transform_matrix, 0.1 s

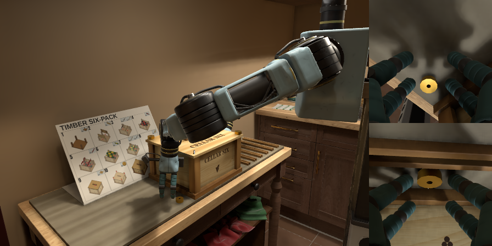R 483 -193 38, 9 55 -83, -99 17 0, 38, tips 19 -27 131, 19 27 131, -19 27 131, -19 -27 131. L 492 216 58, 7 4 -100, 50 -87 0, 37, tips 19 27 131, 19 -27 131, -19 -27 131, -19 27 131. Base. Camera 16 906 533, 48 -83 -27, -87 -49 -3
right matrix: -0.141 -0.986 0.094 0.483 -0.815 0.169 0.555 -0.193 -0.562 0.001 -0.827 0.038; gripper: 0.038; thumb: 0.019 -0.027 0.131; index: 0.019 0.027 0.131; middle: -0.019 0.027 0.131; ring: -0.019 -0.027 0.131
left matrix: 0.864 0.497 0.074 0.492 0.495 -0.867 0.044 0.216 0.086 -0.001 -0.996 0.058; gripper: 0.037; thumb: 0.019 0.027 0.131; index: 0.019 -0.027 0.131; middle: -0.019 -0.027 0.131; ring: -0.019 0.027 0.131
base: 0.000 0.000 0.000

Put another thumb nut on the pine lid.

right matrix: -0.141 -0.985 0.094 0.483 -0.815 0.170 0.554 -0.193 -0.562 0.001 -0.827 0.038; gripper: 0.023; thumb: 0.019 -0.017 0.131; index: 0.019 0.020 0.131
left matrix: 0.864 0.497 0.074 0.492 0.495 -0.867 0.044 0.216 0.086 -0.002 -0.996 0.058; gripper: 0.038
